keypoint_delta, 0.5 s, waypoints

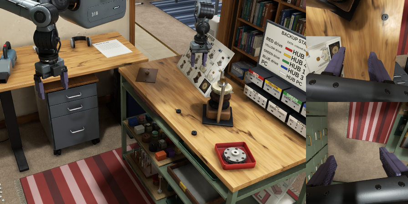R -353 704 1162, 0 100 0, 67 0 74, 94. L 268 852 1720, 0 100 0, -98 0 -18, 51. Base. Camera 1099, 2 54 84, 100 -3 0

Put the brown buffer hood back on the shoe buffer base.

R500500500500500500500501500 L372568647518500464480501538 B500500500
